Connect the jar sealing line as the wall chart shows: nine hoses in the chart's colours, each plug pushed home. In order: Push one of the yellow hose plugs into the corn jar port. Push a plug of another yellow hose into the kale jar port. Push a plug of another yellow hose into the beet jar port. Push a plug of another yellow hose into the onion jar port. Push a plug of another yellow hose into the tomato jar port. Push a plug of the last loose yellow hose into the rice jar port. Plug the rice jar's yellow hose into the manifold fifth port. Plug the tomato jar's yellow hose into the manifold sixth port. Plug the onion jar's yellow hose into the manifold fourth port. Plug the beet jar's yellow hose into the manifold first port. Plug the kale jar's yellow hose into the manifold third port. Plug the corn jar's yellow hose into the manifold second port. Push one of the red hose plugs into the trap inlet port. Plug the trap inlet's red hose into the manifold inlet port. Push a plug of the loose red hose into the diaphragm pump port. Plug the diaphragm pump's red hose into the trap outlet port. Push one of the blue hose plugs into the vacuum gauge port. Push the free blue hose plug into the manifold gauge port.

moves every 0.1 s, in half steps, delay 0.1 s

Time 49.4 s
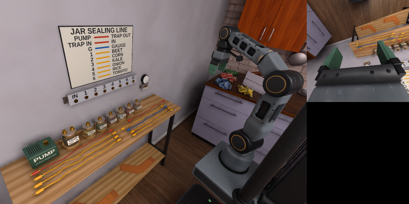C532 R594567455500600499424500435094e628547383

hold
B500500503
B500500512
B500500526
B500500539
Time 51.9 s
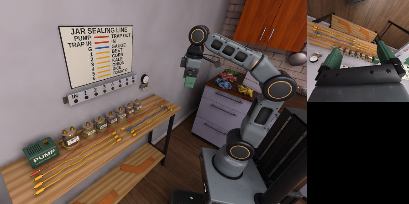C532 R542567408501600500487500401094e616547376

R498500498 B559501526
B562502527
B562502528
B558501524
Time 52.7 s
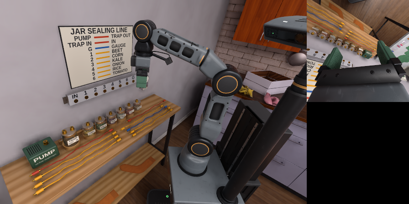C532 R492567398501600500501500400094e570547378

B505500497
B503500487
B507500475
R496502502 B512500462
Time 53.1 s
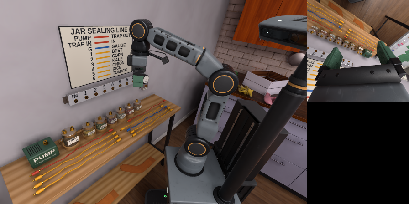C532 R490567400501600500499500400094e565547378

B515499451
B518499442
R500500502 B521499435
B523499429
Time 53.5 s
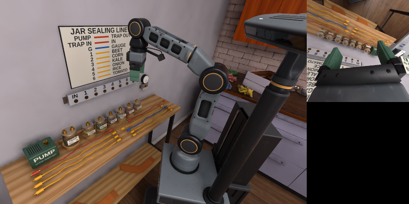C532 R487567414501600500484500401094e559547380

B525498423
B526498421
B526498421
B525498424
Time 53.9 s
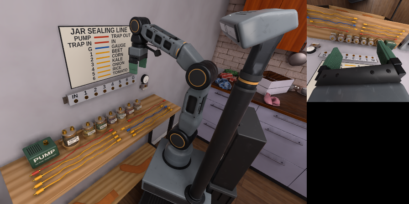C532 R486567435501600500462500407094e550547385

B523498427
B521499434
B519499442
B516499452
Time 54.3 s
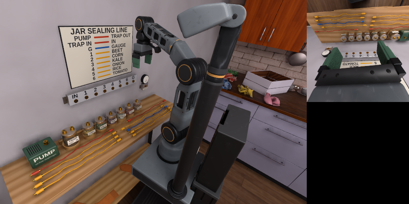C532 R490567454501600499444500417094e542547392

B513499461
B509500474
B505500486
R500498496
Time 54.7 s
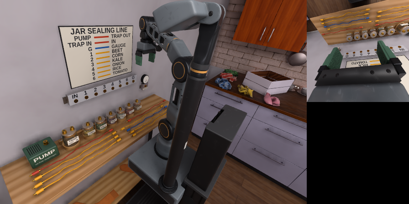C532 R494567463501600499435500424094e538547397

hold
R500500500
hold
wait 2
R489522493500498498460
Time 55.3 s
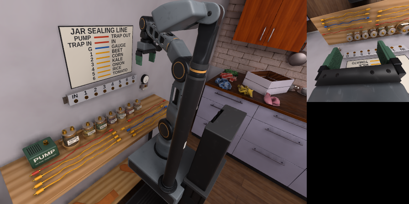C532 R494567463501600499435500424094e538547397

R479546488499492494460
R473560484501484488460
R470564482502476482460
R472564482502472478460
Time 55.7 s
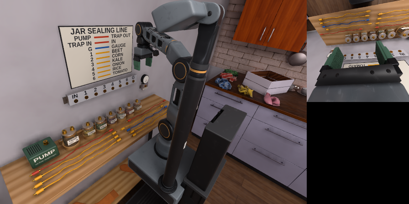C532 R490575461506600500440503420082e538547397

R475560484502470478460
R477556486502470478462
R477556486502470476500
R475558486502470476500
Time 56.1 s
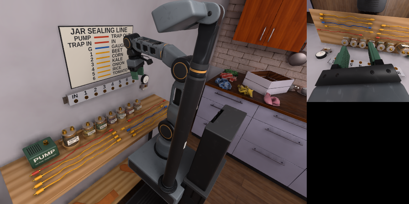C532 R485589457522597504460513409046e537547399

R475558486502472478500
R475556486502472478500
R475556486502470478500
R475556486500470476500
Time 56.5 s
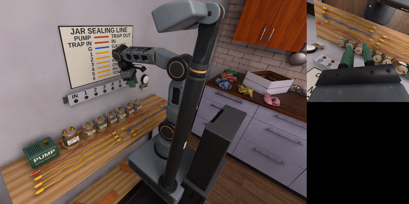C532 R479601454537592513484520403026e532547402

R475556486500470476500
R473556486502470478500
R473556486502470478500
R475554488502470478500
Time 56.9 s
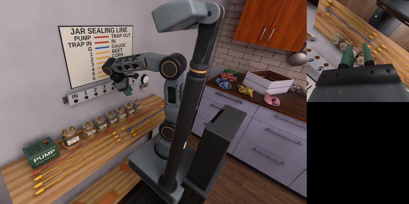C532 R474613451549584523510521403026e524548406

R475554488502470478500
R473556486502470478500
R473556486502470478500
R473556488502472478500
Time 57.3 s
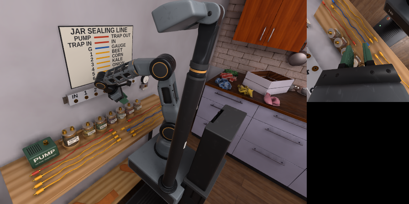C532 R468625448556574536535518408026e513551407

R473556488502472478500
R471556486502470476500
R471556486502470476500
R471556486502470478500
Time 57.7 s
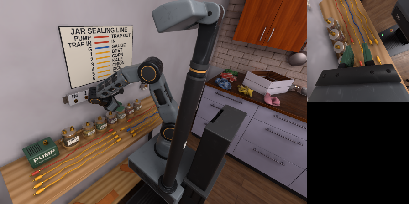C532 R462637446559563550557511419026e500556407

R469562487500470480500
R462576481501476484500
R460586479501484488500
R464588481
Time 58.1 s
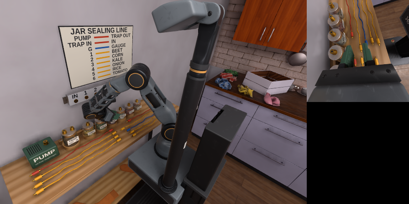C532 R455651442556554563574502432026e487565405

R471582486
R486564495
R498546502
R502526504
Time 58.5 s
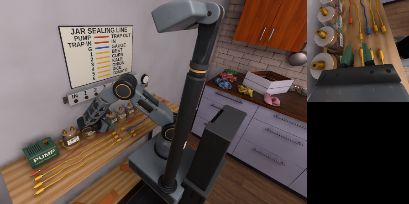C532 R449668439556552565576500435026e475577404

hold
hold
hold
hold
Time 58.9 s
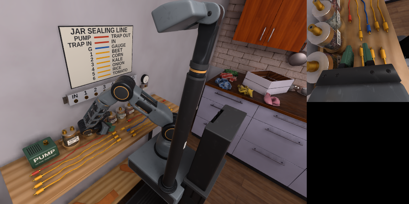C532 R449672440556552565576500435026e474579405

R511482491
R521466482
R522464480
R519470484
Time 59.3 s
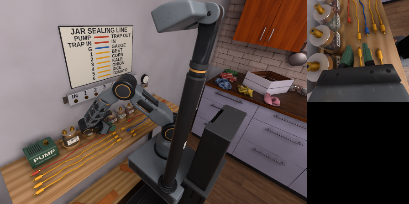C532 R451668438555552565576500435026e476575403

R511484491
hold
R500500500
hold
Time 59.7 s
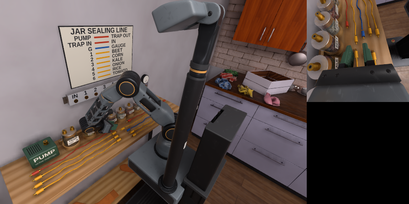C532 R454664436555553565576500435026e479572402

R500502502
R499518506
R495536514
R494550519
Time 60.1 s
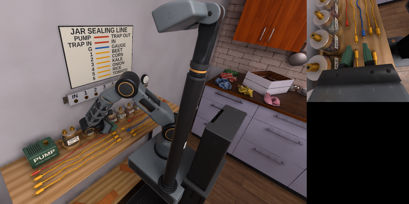C532 R454667437556552564576500435026e478573403

R494554519
R496556518
R498552518
R501542514
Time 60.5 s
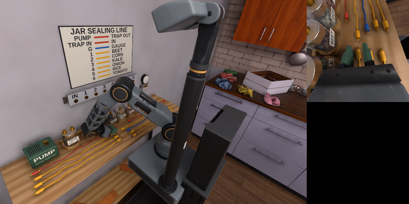C532 R452678441556552564576500435026e472581405

R503530508
R502514504
hold
hold
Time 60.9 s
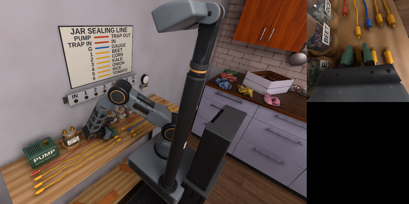C532 R453683442556552564576500435026e469585407

R500500502500498500473
hold
R500500500500500500500
hold
hold
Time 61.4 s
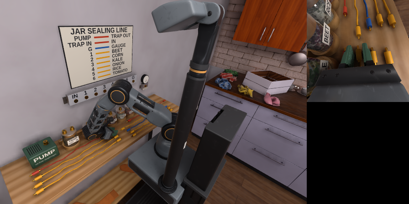C532 R453683442555552565576500435020e469585407

R500500502
hold
hold
R502488496
R505464490
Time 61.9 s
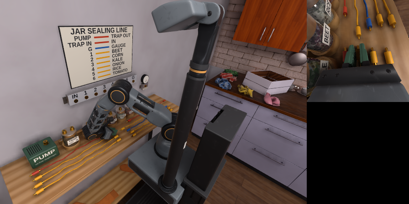C532 R453683442555552565576500435013e469585407

R514444477496502504500
R531434461489504513500
R540438452484506521500
R542448452480510528500
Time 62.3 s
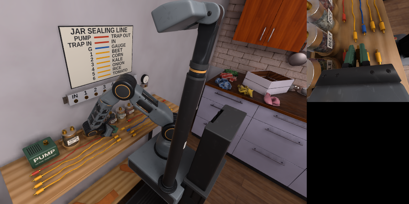C532 R456673438554557562575501434013e477574404

R538458455478512530500
R536460457478510530500
R536460457478510530500
R536458455479510532500
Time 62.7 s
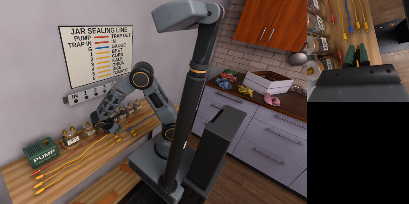C532 R465663428543576549570507429013e496558402

R532456455477510532500
R526452458477510530500
R505454467478510530500
R473460484478510530500
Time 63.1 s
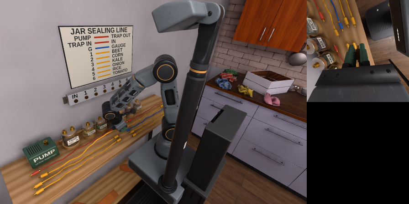C532 R471654418526591533562511422013e519549400

R446472503478510530500
R433488518478510530500
R430500524479510532500
R430506526479508532500
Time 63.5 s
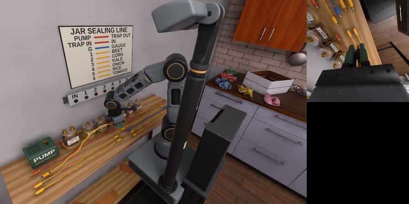C532 R462648418507598517554511416013e526548401

R428506526479508532500
R428506528479510532500
R430504528479510532500
R430504528479508534500
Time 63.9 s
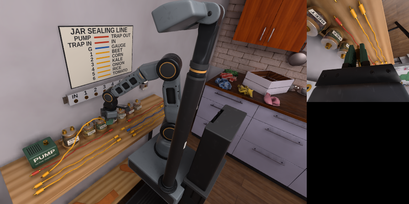C532 R447649423484599501545508411013e520549404

R428504528481508534500
R426506528479510532500
R424506529480508528500
R420510531486506523500
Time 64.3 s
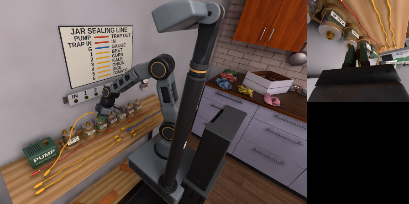C532 R431650429461592488537504407013e512552410

R428514524491504517500
R445518511495502508500
R466514501
R486508499
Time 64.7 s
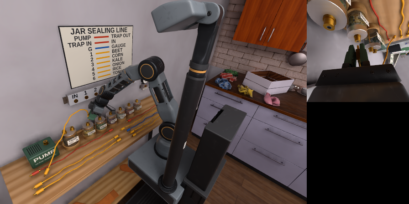C532 R417653434451585483534501406013e502557416

hold
hold
hold
hold
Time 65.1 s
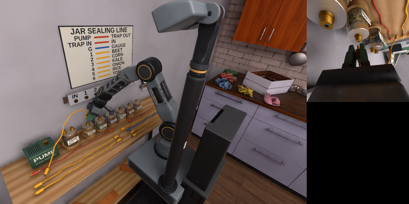C532 R415654434450585483534501406013e500558416

R500500498
R500504496
R499508494500502498500
R497510494
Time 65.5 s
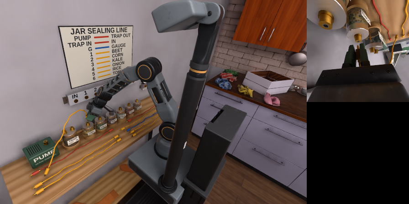C532 R415654434450585483534501406013e500558416

R498510496
R500512500
R502512500
R500510500
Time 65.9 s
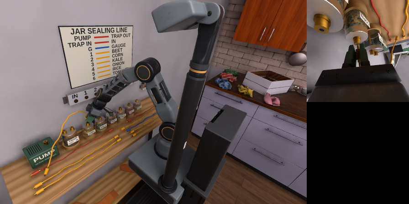C532 R415657433451586483533501406013e499559416

R500510500
R500510500
R500510500
R498512498
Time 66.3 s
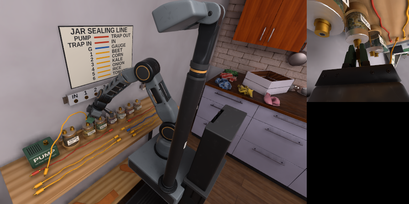C532 R415658433450585484533501406013e498559417

R498514498
R500512500
R500514500
R498516498
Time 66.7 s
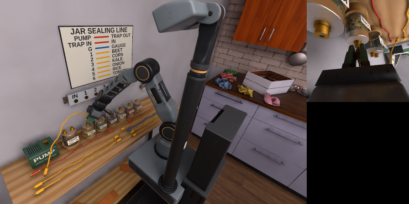C532 R415659433450585484533501406013e497560417

R498518498
R498522498
R498526498
R498528498
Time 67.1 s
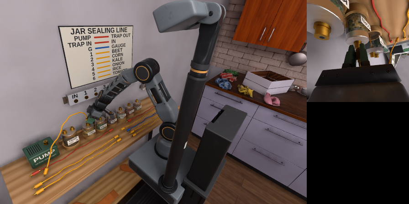C532 R415660433450585483533501406013e497560417

R500528498500500496500
R498532498
R498502500500500496500
hold
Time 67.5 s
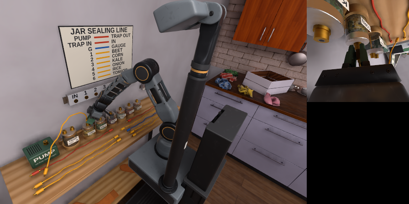C532 R415660433449584483533501406013e496560418

R498502500502500498500
hold
hold
hold
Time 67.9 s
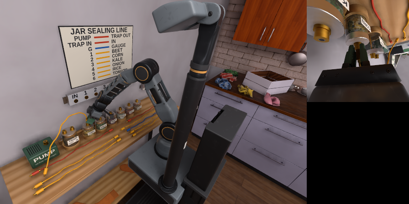C532 R415660433450585483533500406013e497560417

hold
R500500500
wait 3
R500500500500500500517
hold
hold
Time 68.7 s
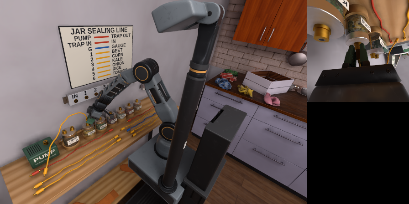C532 R415660433450585483533500406013e497560417

hold
hold
hold
R502500502
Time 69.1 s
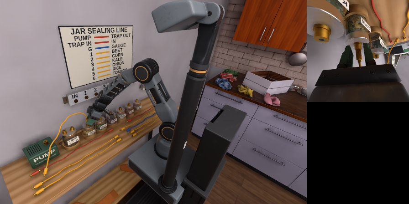C532 R415660433450585483533500406030e497560417

R521498506500500498500
R545496510
R555500507507496489500
R550504502514490479500
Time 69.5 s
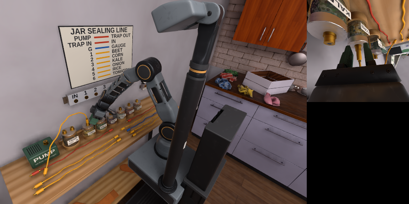C532 R421660435452586483533500406030e500558417

R540508497520488470500
R534508495521490468500
R528508496522490470500
R528508496522488470500
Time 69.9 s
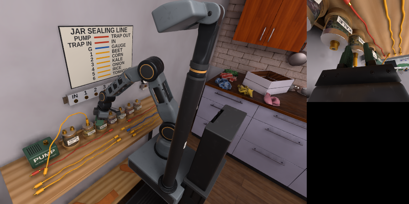C532 R430661434472596493541506409030e502556414

R528508496521488468500
R528508496521488468500
R526508496521488468500
R526508494522488470500
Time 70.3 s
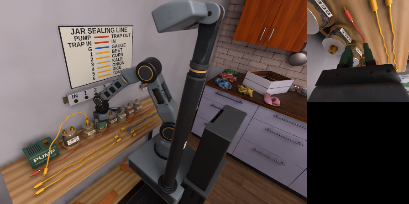C532 R435663433494600507551509415030e500557412

R525508492522488470500
R525506492522488470500
R526506494519490468500
R526508494520490470500
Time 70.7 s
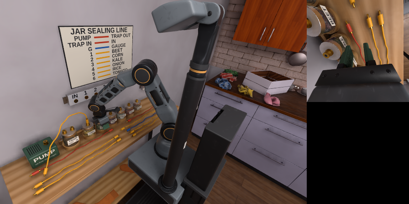C532 R441664432515596523561509421030e496559409

R526508494522488470500
R526506494521488468500
R524508494519488468500
R524508496520488470500
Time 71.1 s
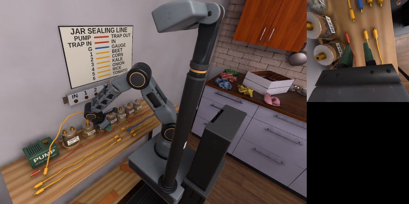C532 R446665430534586539569506428030e490562405

R526512494522488470500
R528516494520490472500
R524526496513494483500
R518532500505498494500
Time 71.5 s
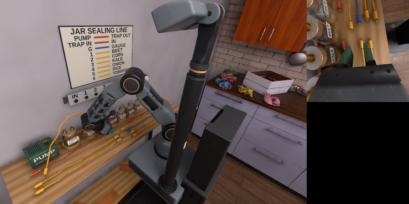C532 R452668429546571554576500434030e484567402

R510524503500500498500
hold
hold
hold
R506518505500498500496
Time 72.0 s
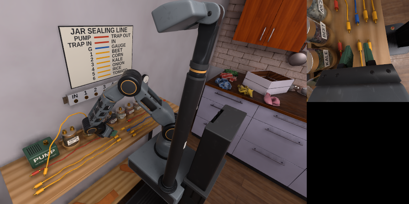C532 R454672430547570554576500435030e481570402

R513534513
R515544517500498502500
R513546515
R511538509
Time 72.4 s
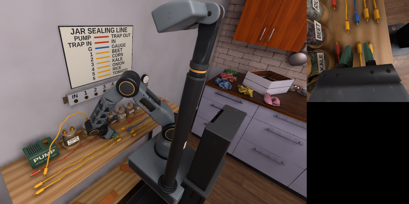C532 R456678432546570555576500435027e479572403

R506526505
R502514504
hold
hold
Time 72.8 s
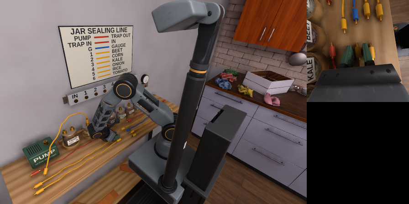C532 R457684433546570555577500436026e476575404

R500504500498498500474
hold
R500502500500500502500
hold
